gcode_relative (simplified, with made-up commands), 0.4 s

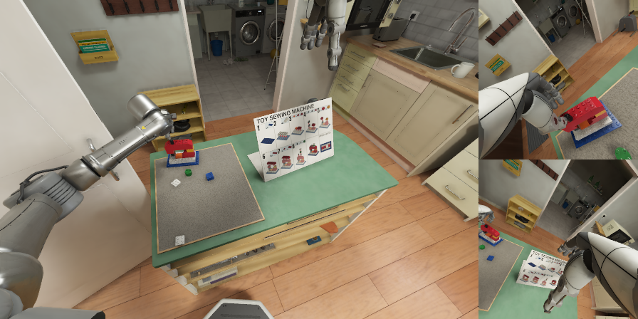R 584 -144 590, 0 0 -100, 99 16 0, 104, tips 9 -10 133, 25 112 135, 6 113 135, -11 113 131. L 771 345 188, 2 0 -100, -98 -19 -2, 27, tips 15 -29 134, 26 -72 135, 6 -71 135, -11 -43 71. Base. Camera 136 4 736, 67 3 -74, 4 -100 0

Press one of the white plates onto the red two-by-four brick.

T2 G91 G1 X0.3 Y0.0 Z-0.1 A0.0 B0.0 C0.0 S38.1
T2 M100 (thumb) -2.6 16.3 2.1
T2 M100 (index) -2.5 -19.3 2.8
T2 M100 (middle) -0.5 13.0 -14.0
T2 M100 (ring) 0.0 0.1 1.1
